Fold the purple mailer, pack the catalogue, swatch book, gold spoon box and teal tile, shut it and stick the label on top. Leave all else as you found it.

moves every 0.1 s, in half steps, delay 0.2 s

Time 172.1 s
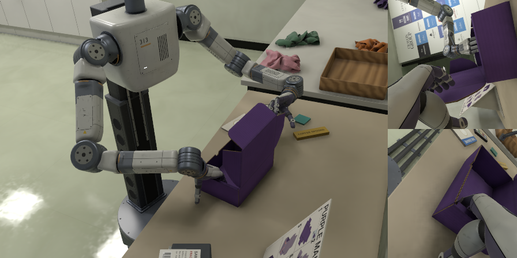C535 R495737494500600492557506582096t515488623i521605624m506604622r487607622l473602604e405688488 L567703540511527404594527518065t515493625i521413625m504413625r487413621l472411609e537694652

R496538499m498503504
Rm497503504
Ri500501500m497504505
Rm496505505 L507504496
Rm496506504 L509504494
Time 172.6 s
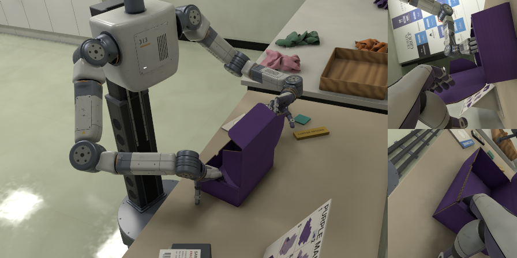C535 R495737494503600495557503582096t515488623i521605624m505603623r487607622l473602604e404689489 L566703540511528404594527518065t515493625i521413625m504413625r487413621l472411609e537694652

Rm496507504
Rm496508503 L506504494
hold
Rm496509502
Rm495509501 L497504489
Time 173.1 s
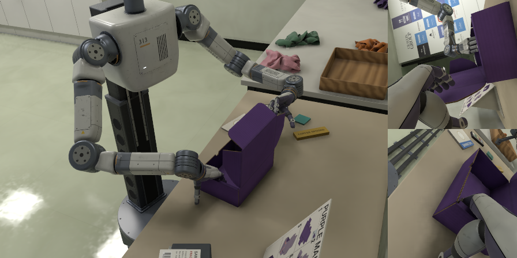C535 R495737494504600495557502582096t515488623i521606624m505603626r487607622l473602604e404689489 L567703540511528404594527518065t515493625i521413625m504413625r487413621l472411609e537694652

Rm495510501 L472504471500500500500e493506499
L449504466499500499500e486512503
Rm495511500 L442504487e479512521
L443502508t500498500i500501500m500501500r500502500l500501500e474508537
Rm495511500 L441502511t501490500i500505500m500502500r500506500l500505500e474504539
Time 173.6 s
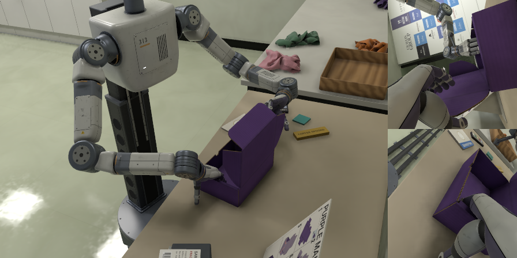C535 R495737494504600496556502583096t515488623i521606624m505604626r487607622l473602603e404689489 L559702536511527404595526518065t515493625i521413625m504413625r487413621l472411609e536696652

Rm494511500 L435502497t501479499i500510500m500505500
Rm494512499 L435502477t502464495i500516499m500509499
Rm494513499 L442504459t501470495m500507499
Rm494513499 L454504442t498507500i500495500m499500500r500499500l500499500
L472504432t498517502i500493501m500500501r500502500l500502500
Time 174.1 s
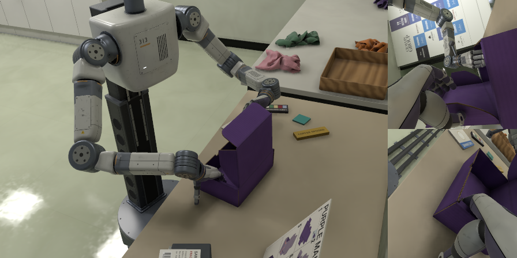C535 R495737494503600495556502583096t515488623i521606624m504605626r487607622l473602603e404689489 L542702536512527404595526519039t517476624i521426625m504420625r487418621l472416609e529698659

Rm494513499 L496506428t498522503e512510441
L516510434t500509501i500502500m500505500r500506500l500505500e517504441
L529510444t501503500m500504500l500504500
Rm498508501 L530508459t502499500r500503500
Ri500499500 Lt502497500
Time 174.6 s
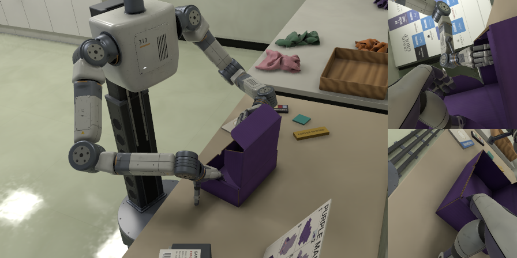C535 R495737494503600495557502582096t515488623i521607624m501611624r487607622l472602603e404689489 L538703520511527404595526518052t513490625i521422626m504422625r487422621l472419609e530701646

Rm499505502 L510504493t501497500
Rm500504502 L507504496t501496500
Rm500503502 Lt500496500
Rm501503502 Lt500498500i500501500m500501500r500501500l500501500
Rm501502502 L516504490504504504500t500496500i500503500m500502500
Rm501501502 L533502482507510510500t500487498i500508499m500505499
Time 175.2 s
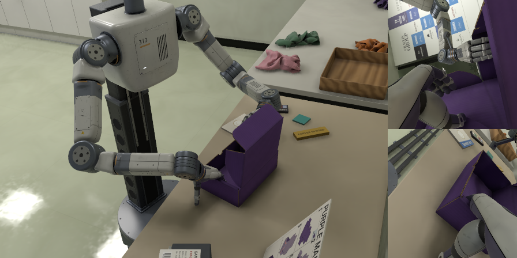C535 R495737494504600495557502582096t515488623i521606624m502611624r487607622l472603603e404689489 L540703517511527404595526518046t515485625i521424625m504424625r487424621l472421609e532701641

L536502479507510510500t501478495i500512498m500506498r500501500
Rm501500503 Lt499501500i500499500m500499500
Rm501499503 L482502504501502501500t498510502
L440496522t498517503
Rm501498503 L425494546t499513501e478506569
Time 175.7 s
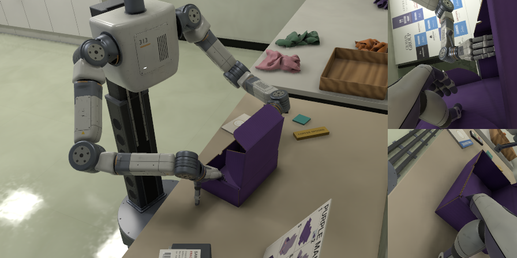C535 R495737494504600495557502582096t515488623i521606624m503610624r487607622l472603603e404689489 L545703514505531405594530514021t516467622i521433624m504429624r487425621l472422609e535699635

Rm501497503 L434494570i500499500e478498589
L461496563t500502500e482494573
Rm501496503 L484500532t501497500e491496537
Lt501495500
Rm502496503
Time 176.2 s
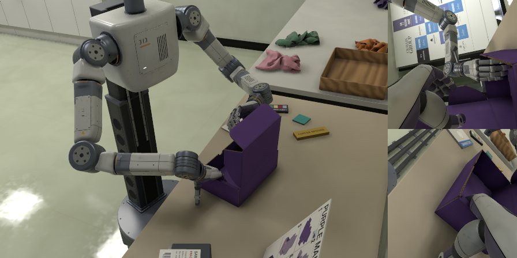C535 R496737494504600495557502582096t515488623i521606624m503609625r487607622l472603603e404689489 L529701527505531405594530514046t514486625i521426625m504425625r487425621l472422609e530700652

Rm502496504
Rm502495504
Rm502494504
hold
R494524500 L501500501503494506500t500511500i500489500m500489500r500489500l500490500
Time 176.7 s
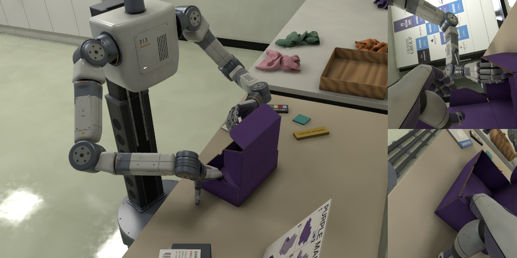C535 R496737494504600495557502582096t515488623i521606624m504609625r487607622l472603603e404689489 L528701528504531405594530514041t515481625i521426625m504425625r487425621l472422609e530699653

R493492501m502494503 L496494516507484513500t500522500i500477500m500478500r500480501l501484498
R494458500m502493503 L493490532511474520500t500529499i500470499m500474501r500475501l500478494
R499428501 L491490545514470523500t500522498m500478500r500481500l501485494
R499412501m499501498 L490492552514470523500r500488499l500490495
R499412501m499504497 L494498551513470521500r500493499l500495498
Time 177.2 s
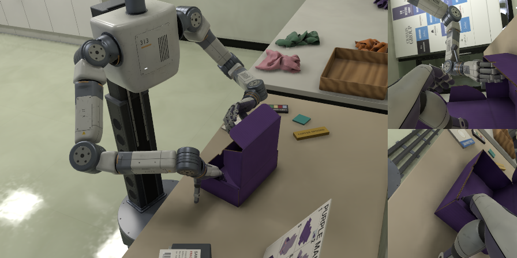C535 R495734494499600493557506582096t515488623i521606624m505604628r487607622l472603603e404688488 L528700531511536407589537525080t515500625i521404626m504406626r487407623l472407607e529698659

R493424493500502503500 L498502549513470521500
R479442476504510504500 L501506547514470523500
R459460459508516506500 L500504540511476517500l500499500
R444472446510518507500 L497500520504488510500
R435480440510518507500
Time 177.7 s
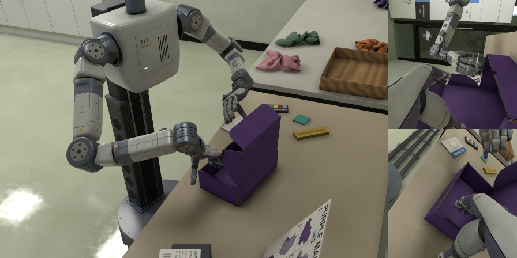C535 R493713492496600492559509580096t515488623i521606624m505606625r487607622l472603603e405681482 L528700545527551418569548553096t515512623i521395624m504394626r487393622l472396602e531685678

R435486437510520507500
R434490436510520507500
R433492437510518507500
R437494444510518507500
R448498453510518507500
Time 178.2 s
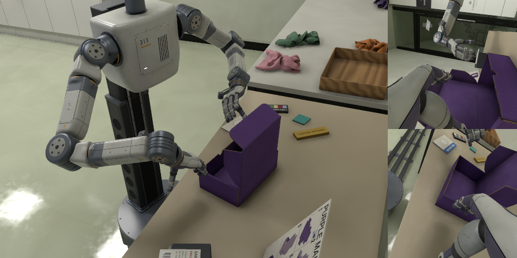C535 R476708477490599502572506569096t515488623i521606624m505606625r487607622l472603603e391675480 L528700548529554421564550558096t515512623i521395624m504394626r487393622l472397603e532682681

R464498466507516504500
R483498483
R496500496501502501500
hold
hold
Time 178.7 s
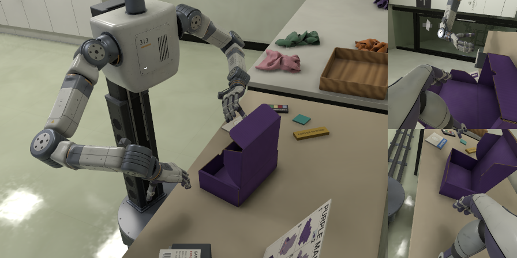C535 R465706467487599511580504559096t515488623i521606624m505606625r487607622l472603603e382671480 L527700547529554421564550558096t515512623i521395624m504394626r487393622l472397603e532682680

hold
hold
R499500504 L497500503
L496498504
R499500504
hold
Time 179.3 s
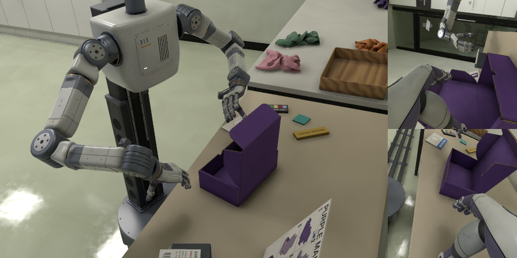C535 R465706467486598511580505560096t515488623i521606624m505606625r487607622l472603603e382671480 L527700548529554421564550558096t515512623i521395624m504394626r487393622l472397603e532682681

R500500500
hold
B500498504
B502492517
L499500499 B505485535
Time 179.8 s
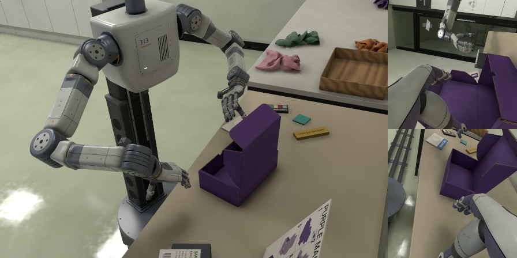C535 R464706468486598511580505560096t515488623i521606624m505606625r487607622l472603603e382671480 L527700548529554421564550558096t515512623i521395624m504394626r487393622l472397603e532681681

B507478551
B507475557
B505477552
B503482540
B501491521
